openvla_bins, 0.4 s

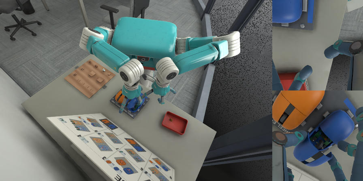R -22 45 654, -2 53 85, 79 53 -31, 48, tips 0 -31 122, 78 0 121, 0 31 123, -82 0 119. L 110 32 689, -4 53 85, -23 -83 51, 31, tips 0 23 109, 94 0 110, 0 -21 108, -93 0 111. Base. Camera 644, 2 -53 -84

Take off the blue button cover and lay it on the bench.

57 115 131 128 128 128 67 128 128 128 126 128 129 128 128 128 128 128 128 85 137 112 129 96 76 78 128 133 130 131 128 126 128 121 132 124 128 125 128 128 128
